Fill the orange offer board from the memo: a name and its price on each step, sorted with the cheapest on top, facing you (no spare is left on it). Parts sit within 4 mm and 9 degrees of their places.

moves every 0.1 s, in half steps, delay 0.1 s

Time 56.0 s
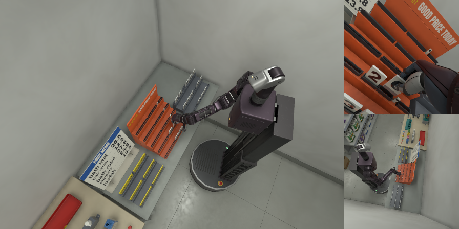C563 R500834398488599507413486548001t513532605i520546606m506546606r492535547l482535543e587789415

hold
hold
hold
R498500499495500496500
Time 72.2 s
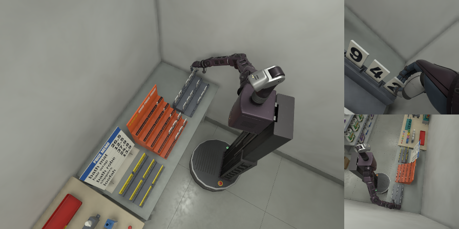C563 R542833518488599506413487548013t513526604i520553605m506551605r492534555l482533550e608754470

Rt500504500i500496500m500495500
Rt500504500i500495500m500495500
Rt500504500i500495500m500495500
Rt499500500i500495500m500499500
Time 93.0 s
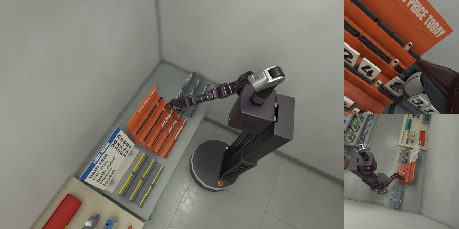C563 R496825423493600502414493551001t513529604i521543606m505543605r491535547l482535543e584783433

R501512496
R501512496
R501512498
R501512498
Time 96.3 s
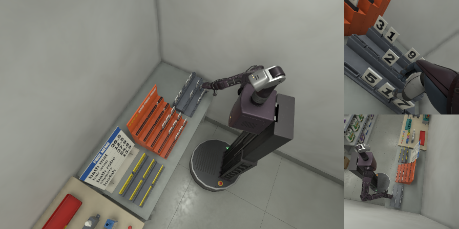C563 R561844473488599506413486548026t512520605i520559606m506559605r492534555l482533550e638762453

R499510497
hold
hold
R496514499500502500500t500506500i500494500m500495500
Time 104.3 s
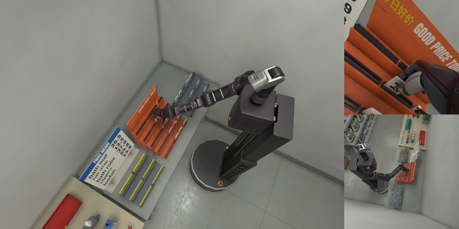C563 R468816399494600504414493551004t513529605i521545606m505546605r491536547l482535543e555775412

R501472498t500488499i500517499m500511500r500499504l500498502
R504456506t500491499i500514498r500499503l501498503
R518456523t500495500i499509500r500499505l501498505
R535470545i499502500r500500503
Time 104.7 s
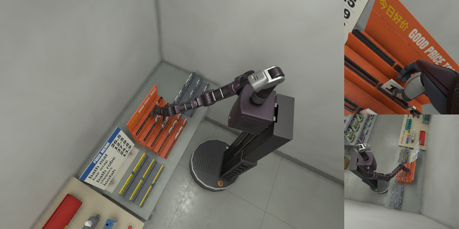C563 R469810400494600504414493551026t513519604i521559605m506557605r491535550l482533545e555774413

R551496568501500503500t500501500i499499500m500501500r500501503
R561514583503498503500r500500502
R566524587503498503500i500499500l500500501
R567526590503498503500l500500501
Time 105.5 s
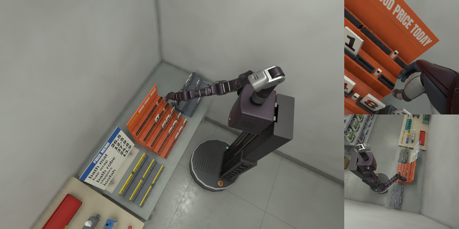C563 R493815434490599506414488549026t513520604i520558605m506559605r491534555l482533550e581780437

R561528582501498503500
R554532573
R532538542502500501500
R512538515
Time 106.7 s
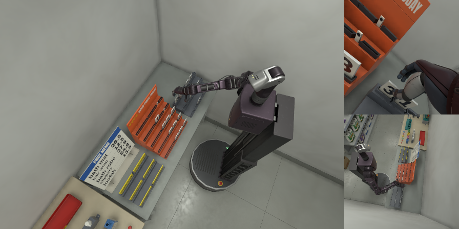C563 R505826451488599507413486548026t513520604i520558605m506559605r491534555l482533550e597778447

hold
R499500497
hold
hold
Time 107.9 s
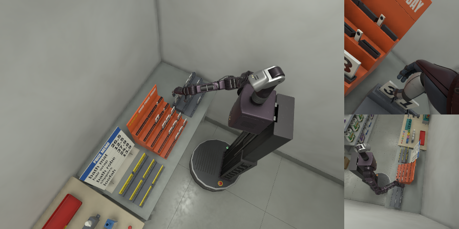C563 R505828451488599507413486548021t513522604i520556606m506556605r491534555l482533550e597778447

R501542498t500504500i500494500m500495500
R501528498t500504500i500495500m500495500
Rt500504500i500494500m500495500
R499500497t500504500i500494500m500495500
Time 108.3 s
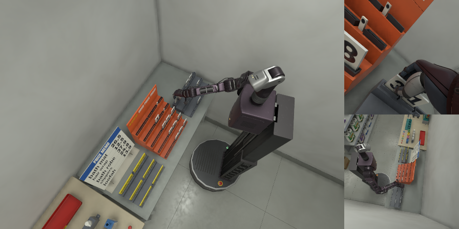C563 R505835451488599507413486548010t513527604i520549606m506550605r491534555l482533550e596780444

Rt500504500i500494500m500495500
Rt500504500i500495499m500495500
R501500498t500502499i500498499m500499499
Rt500507497i499497498m499498498r500500499l500500499
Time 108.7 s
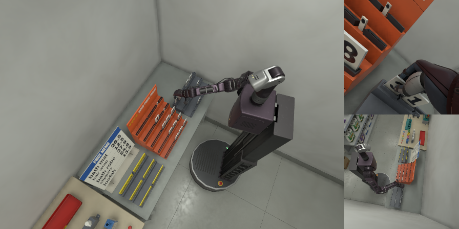C563 R505835451488599507413486548002t513530605i520544606m506545606r491534555l482533550e596780444

Rt501510496i498496498m499498498r500500497l501500498
hold
R499496497m500497499l501501498
R499480497t501508498i499495499r500500498l501500498e502492513
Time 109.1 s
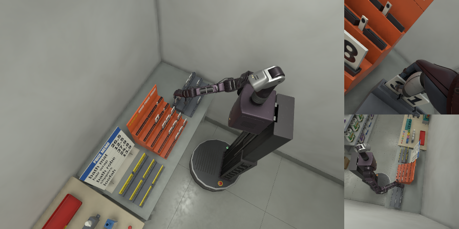C563 R505835451488599507413486548001t513531604i519545605m505546605r491534553l482533548e596780443

R499458497i499495498r500500498l500500498e504486520
R498432493e503484524
R492416480r500500498l500500498e496486520
R477422454
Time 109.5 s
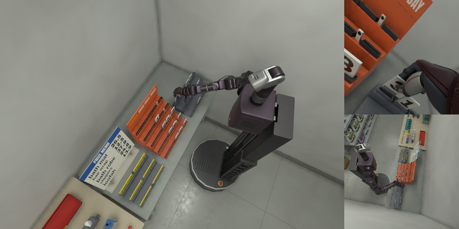C563 R504825450488599507414486548001t513531604i519545605m505546605r492534551l482533546e597778447

R465438429500500500500
R455448413m500496498r500501498l500501499
R452454408
R452458408
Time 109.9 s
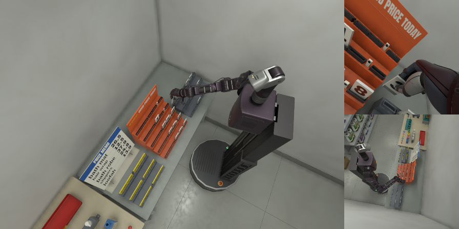C563 R496811434488599507414486548001t513531604i519545605m506545605r492535548l482534544e586780440

R452458410
R448460409e442526382
R448470415r500501499l500501499e452528347
R444494433e454510377
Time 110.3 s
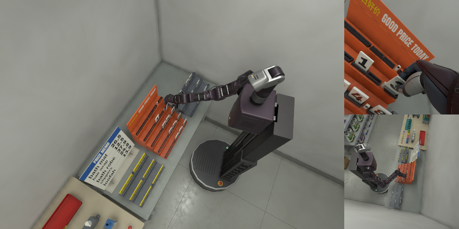C563 R487804418488599507414486548001t513531604i519545605m506545605r492535548l482534544e576782428

R442514460
R456530487
R476534503
R492522506
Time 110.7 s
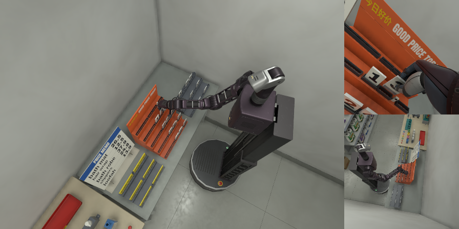C563 R476808411488599507414486548001t513531604i519545605m506545605r492536547l482535543e567782411

hold
hold
hold
hold
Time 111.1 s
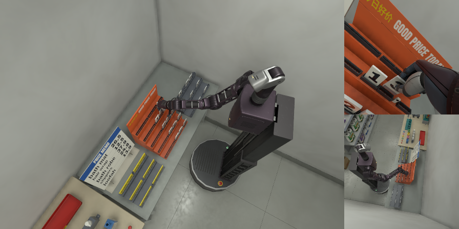C563 R476809412488599507414486548001t513531604i519545605m506545605r492536547l482535543e567782411

hold
hold
R503500497
hold
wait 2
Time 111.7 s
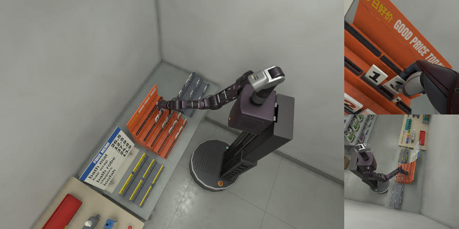C563 R476809411488599507414486548001t513531604i519545605m506545605r492536547l482535543e567782411

R498500499499502496500
R496502501497506489500
R496506501497508489500
R498510499t501508497i500496499
R499510497
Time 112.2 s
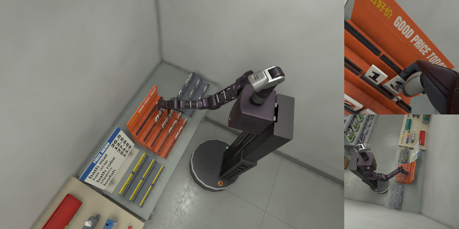C563 R476810412494600506415492551001t513531604i519545605m506545605r492536547l482535543e564781410

R501510498
R503510499
R503512499
R501512498
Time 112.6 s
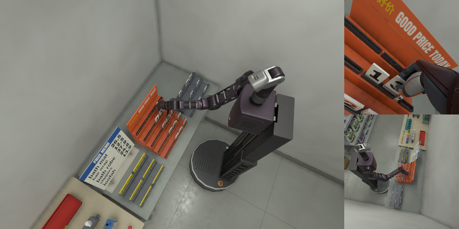C563 R475812412494600506415492552001t513531604i520545606m506545605r492536547l482535543e564781410

R499512497
R501510498
R501510498
R501510498
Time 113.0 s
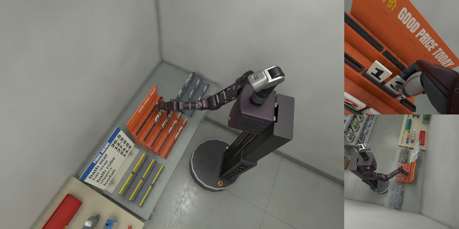C563 R475815412494600506415492552001t513531604i520545606m506545605r492536547l482535543e565781409

R501508498
hold
hold
Rt501507498
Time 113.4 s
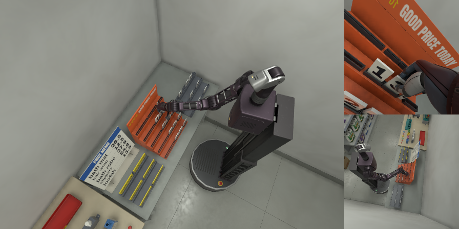C563 R475816412494600506415492552001t513531604i520545606m506545605r492536547l482535543e565781409

R501498498t500503499i499498499m500499499
R501496498t500499500i500501500m500501500
R501492498t500497500i500503500m500503500
R501476498t500496500i500505500m500505500
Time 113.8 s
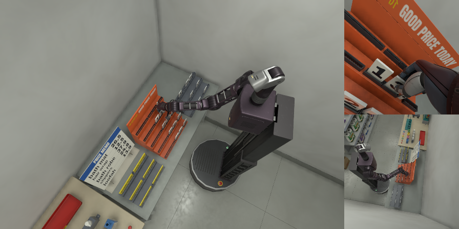C563 R475816412494600506415492552004t513530604i520545606m506546605r492536547l482535543e565781409

R504460501t500488500i500514500m500512500r500500502l500500502
R513452517t500492500i500512500r500499503l500499503
R527460539i500508500r500498504l501498505
R542482563r500499505
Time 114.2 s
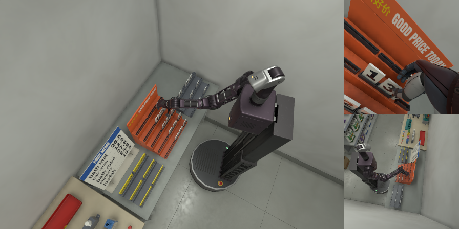C563 R477808414494600506415492552024t513521604i520558606m506558605r492535550l482534545e565781411

R555504582500498500500r500500503l500500503
R561514590r500501503l500500501
R563516590501498503500r500500502l500500502e569510565
R561516590
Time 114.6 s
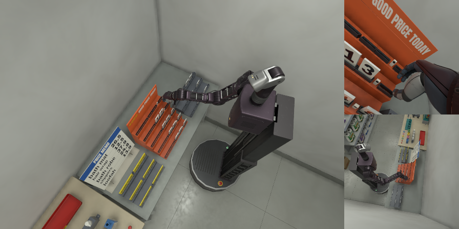C563 R488809431494600506414492551026t513520604i520559606m506559605r492535554l482533549e575784420

R559518589501498503500
R559518589501498503500
R560516587r500500501
R561516590501498503500
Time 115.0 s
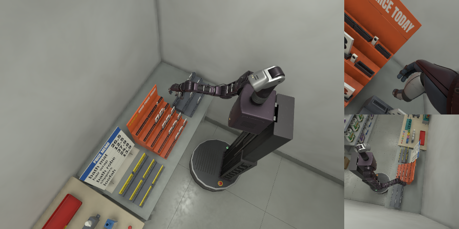C563 R502813452491599506414489550026t513520604i520559606m506559605r492534555l482533550e592784435

R561516590
R561516590501498503500
R559516589
R559516589501500503500
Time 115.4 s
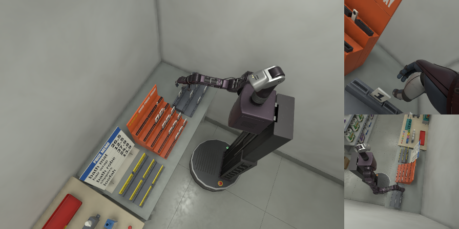C563 R514816471489599507413488548026t513520604i520559606m506559605r492534556l482533550e605779445

R559518589501500503500
R558520587
R551524576
R532530549500500500500
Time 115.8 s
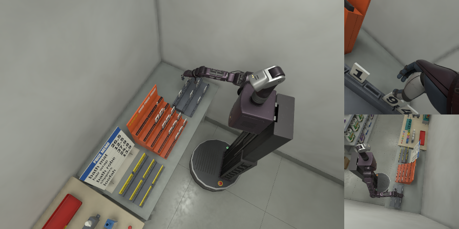C563 R524820487488599507413486548026t513520604i520559606m506559605r492534556l482533550e613774452

R513534517
R503524499
R499510496
hold
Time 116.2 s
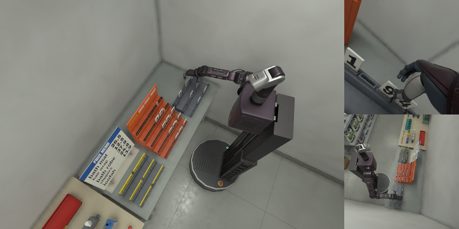C563 R527825492488599507413486548026t513520604i520559606m506559605r492534556l482533550e614772453

hold
R499516497t500504500i500494500m500495500
R499532497
R499542497t500504500i499494500m500495500
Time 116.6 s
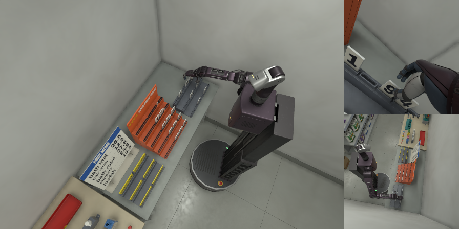C563 R528828492488599507413486548022t513522604i520556606m506556605r492534556l482533550e614772453

R499542497t500503500i499494499m500495500
R499528497t500503500i500494500m500495500
Rt500503500i500495500m500495500
Rt500504500i500495500m500495500
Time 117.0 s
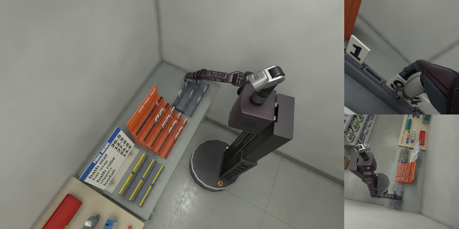C563 R527835492488599507413486548011t513526604i520549606m506550605r492534556l482533550e611774451

R501498498t500504500i500494500m500495500
Rt500504500m500495500
Rt500504500m500495500
Rt500503499i499497498m499499499
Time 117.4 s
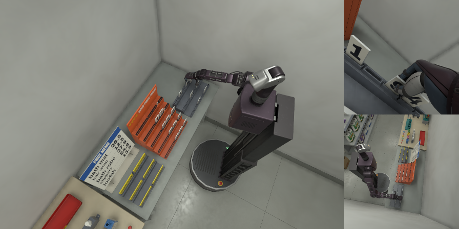C563 R527835492488599507413486548003t513529605i521544606m506545606r492534556l482533550e611774451

Rt500507497i498495498m499498498r500500498l500500498
Rt501509497i498495498m499498498l501500498
R499498497t501509497i499494498m500497498r500500497
R499480497l501500498
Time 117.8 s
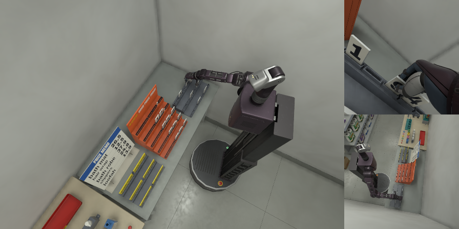C563 R527835492488599507413486548001t513530604i520544606m505544605r492534554l482533548e611774451

R499456497r500500498
R501428498r500500498l500500498
R497412491
R479414468r500500498l500500498
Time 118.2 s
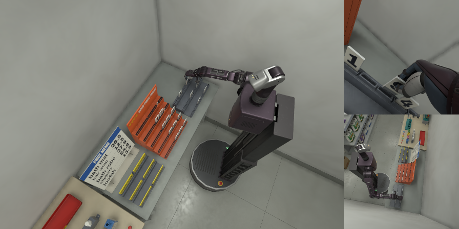C563 R527822491488599507413486548001t513530604i521543606m506545605r492534551l482533546e615771454

R461432441
R446452421r500500498l500501498
R441468411
R438478408r500501498
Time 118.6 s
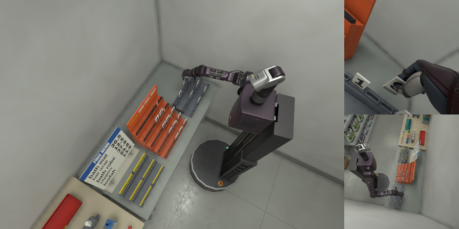C563 R519812479488599507413486548001t513530604i521543606m506545605r492534549l482534544e612774452

R439484410
R439486410
R440486408499500502500
R440486406r499501499l500501499e439518456
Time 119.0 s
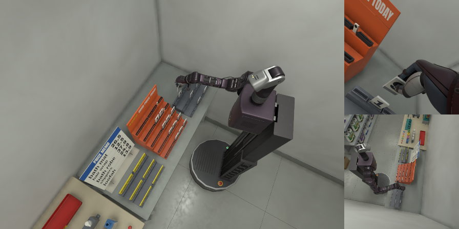C563 R507808461488599507413486548001t513530604i521543606m506545605r492535548l482534544e600780444

R440486408
R440488408
R440490408
R443492412
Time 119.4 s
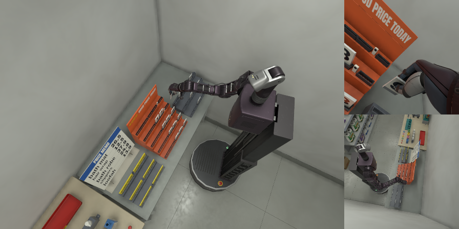C563 R494806442488599507414486548001t513530604i521543606m506545605r491536547l482535543e587783434

R449498420
R466514449
R488526479
R501522496
